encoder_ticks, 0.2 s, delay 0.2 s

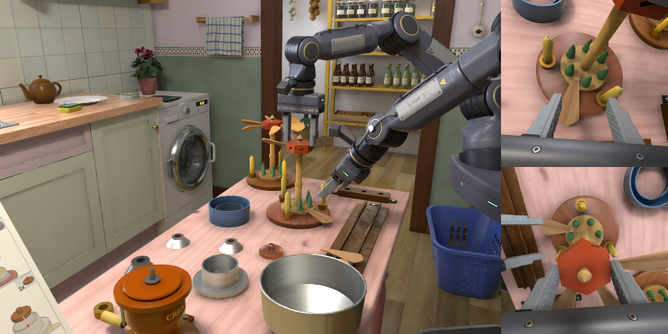R joints -12 58 10 47 -28 84 -33, 628 -90 215, 0 -1 -100, 83 -56 1, 59. L joints 2 53 23 99 -71 10 40, 565 -26 104, 42 -50 -76, -57 -79 21, 52. Torso joints 513. Base. Camera 831 951 482, -7 -95 -31, -100 7 -1
1911,2703,2162,2579,1725,3002,1670,59,2074,2648,2313,3169,1241,2165,2503,52,513,0,0,2048

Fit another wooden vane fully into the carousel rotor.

1911,2703,2162,2578,1726,3003,1669,50,1816,2676,1936,3193,1364,1906,2463,52,513,0,0,2048
